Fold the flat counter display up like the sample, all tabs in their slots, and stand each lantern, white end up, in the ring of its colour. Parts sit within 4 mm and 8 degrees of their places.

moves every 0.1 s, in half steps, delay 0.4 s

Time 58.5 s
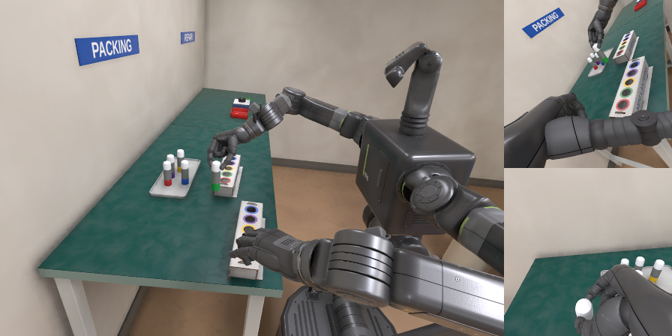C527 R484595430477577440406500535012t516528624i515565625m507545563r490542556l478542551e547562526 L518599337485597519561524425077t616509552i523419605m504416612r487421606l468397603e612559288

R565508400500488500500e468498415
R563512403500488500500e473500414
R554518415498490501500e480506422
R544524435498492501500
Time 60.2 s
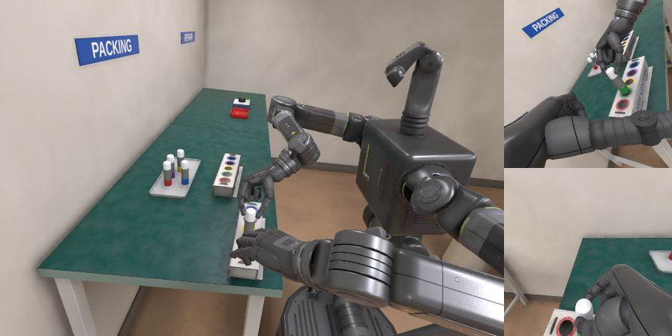C527 R510604388487577437402499519012t516528624i515565625m507545563r490542556l478542551e534564492 L518599337485597519561524425077t616509552i523419605m504416612r487421606l468397603e612559288

R502534503e498516497
R502540503
R504540503
R503536501
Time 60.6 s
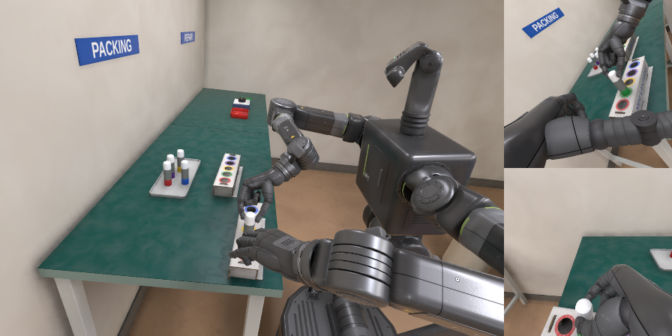C527 R510607388487577437402499519012t516528624i515565625m507545563r490542556l478542551e533566492 L518599337485597519561524425077t616509552i523419605m504416612r487421606l468397603e612559288

R501526502
R501514502
hold
hold
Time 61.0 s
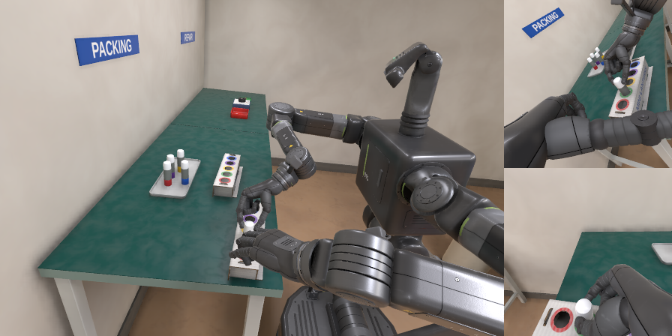C527 R510615389487577437402499519012t516528624i515565625m507545563r490542556l478542551e533571492 L518599337485597519561524425077t616509552i523419605m504416612r487421606l468397603e612559288

hold
hold
Rt500508498i501492498
Rt499500500i500499500
Rt500499500i500501500
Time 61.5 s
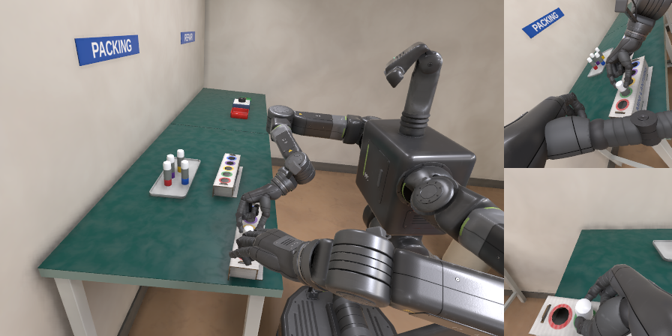C527 R510618388487577437402499519013t516527624i515566625m507545563r490542556l478542551e533574492 L518599337485597519561524425077t616509552i523419605m504416612r487421606l468397603e612559288

Rt500499500i500502500
Rt500498500i500502500
Rt500498500i500502500
Rt500492500i500508500m500499504r500500503l501498502
Rt500491500i500509500m500498507r500499504l501498503
Rm499499508r500498507l501498506
Rm499500506
Ri500501500m500501504r500500503
Rr500500502l500500502
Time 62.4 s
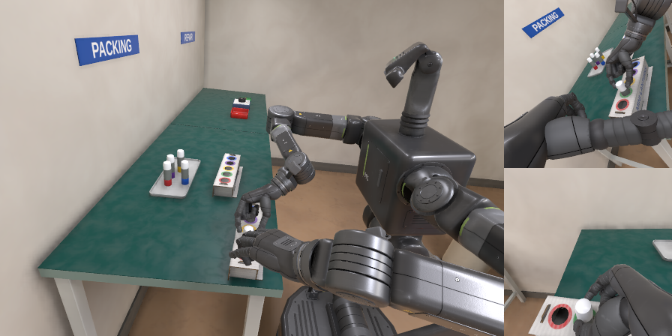C527 R510618389487577437402499519022t516521624i515572625m507544565r490542557l478540552e533574492 L518599337485597519561524425077t616509552i523419605m504416612r487421606l468397603e612560288

R502482503m500500502r500500502l500500502
R503456505e501468502
R498432517501502502500r500500502e503454510
R489422534501506502500e507448526
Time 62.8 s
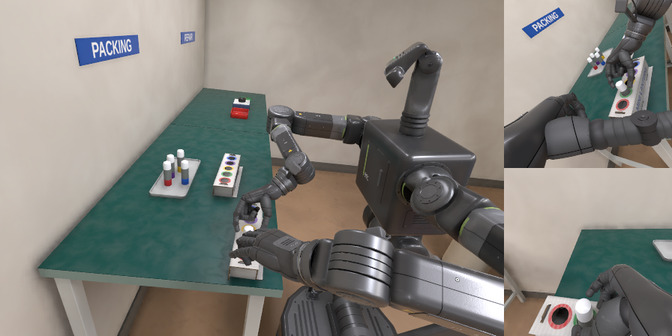C527 R510618388487577437402499519029t515516624i515577625m506543573r490541563l479539558e533574492 L518599337485597519561524425077t616509552i523419605m504416612r487421606l468397603e612559288

R475434558500510500500e512462546
R458458581499516498500e516478562
R446482596499520498500e520494569
R440490602500522500500e523498570
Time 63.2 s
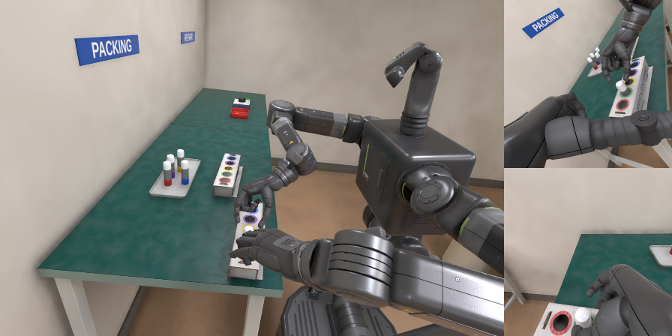C527 R510611389486577438402499520030t515516624i515577625m506543574r490541565l478539559e533569493 L518599337485597519561524425077t616509552i523419605m504416612r487421606l468397603e612559288

R442492601500522500500e524498564
R442494601500522500500e526500563
R442494601498522501500e528500558
R440496602500522500500
